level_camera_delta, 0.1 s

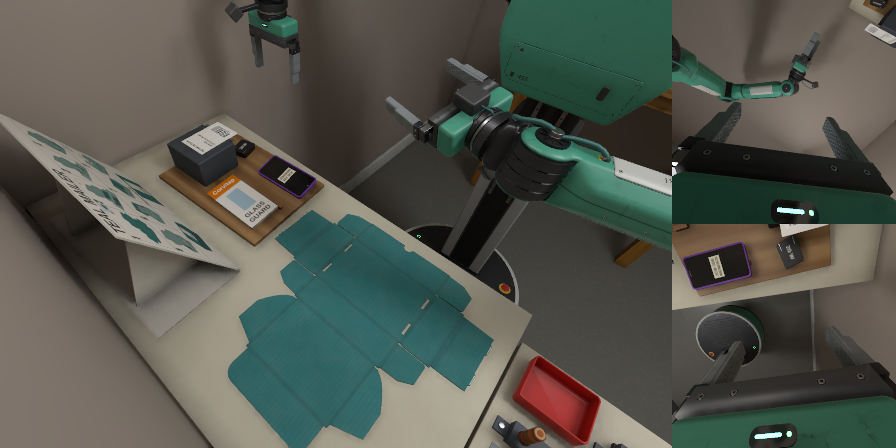R -121 411 823, 0 100 0, -78 0 63, 110. L 153 265 505, -54 -1 84, -80 30 -51, 110. Base. Camera 626, 5 77 64, 100 -6 0

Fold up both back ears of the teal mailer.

R500500500 L469486454538474474500 B500500500
